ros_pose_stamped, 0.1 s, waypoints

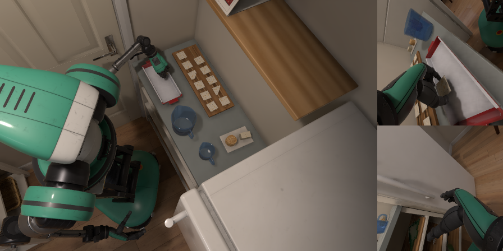R 186 -235 766, 68 73 -11, 66 -67 -36, 96, tips 15 -12 123, 21 106 124, 4 106 125, -13 107 122, -28 104 102. L 208 570 878, 25 28 -93, -55 83 10, 30, tips 15 -15 125, 15 -77 126, 6 -44 70, -10 -41 62, -21 -40 57. Base. Camera 348 -225 2089, 3 37 -93, 99 9 7
right_pose: {position: {x: 0.1859, y: -0.2349, z: 0.7665}, orientation: {x: -0.726, y: -0.168, z: -0.553, w: 0.373}}
right_gripper: {position: 0.0960}
right_thumb: {thumb_x: 0.0150, thumb_y: -0.0121, thumb_z: 0.1231}
right_index: {index_x: 0.0211, index_y: 0.1057, index_z: 0.1242}
right_middle: {middle_x: 0.0040, middle_y: 0.1063, middle_z: 0.1253}
right_ring: {ring_x: -0.0125, ring_y: 0.1067, ring_z: 0.1216}
right_little: {little_x: -0.0281, little_y: 0.1044, little_z: 0.1022}
left_pose: {position: {x: 0.2079, y: 0.5703, z: 0.8783}, orientation: {x: -0.277, y: 0.942, z: 0.099, w: 0.162}}
left_gripper: {position: 0.0304}
left_thumb: {thumb_x: 0.0150, thumb_y: -0.0149, thumb_z: 0.1247}
left_index: {index_x: 0.0147, index_y: -0.0766, index_z: 0.1258}
left_middle: {middle_x: 0.0060, middle_y: -0.0439, middle_z: 0.0705}
left_ring: {ring_x: -0.0097, ring_y: -0.0411, ring_z: 0.0624}
left_little: {little_x: -0.0214, little_y: -0.0398, little_z: 0.0565}
base: {forward: 0.0000, left: 0.0000, turn_left: 0.000}

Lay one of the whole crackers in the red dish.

right_pose: {position: {x: 0.1859, y: -0.2345, z: 0.7674}, orientation: {x: -0.726, y: -0.168, z: -0.553, w: 0.372}}
left_pose: {position: {x: 0.2076, y: 0.5694, z: 0.8671}, orientation: {x: -0.281, y: 0.940, z: 0.102, w: 0.163}}
left_gripper: {position: 0.0155}
left_thumb: {thumb_x: 0.0150, thumb_y: -0.0179, thumb_z: 0.1245}
left_index: {index_x: 0.0150, index_y: -0.0731, index_z: 0.1256}
left_middle: {middle_x: 0.0060, middle_y: -0.0438, middle_z: 0.0712}
left_ring: {ring_x: -0.0098, ring_y: -0.0412, ring_z: 0.0623}
left_little: {little_x: -0.0209, little_y: -0.0400, little_z: 0.0572}
base: {forward: -0.0001, left: -0.0001, turn_left: -0.001}
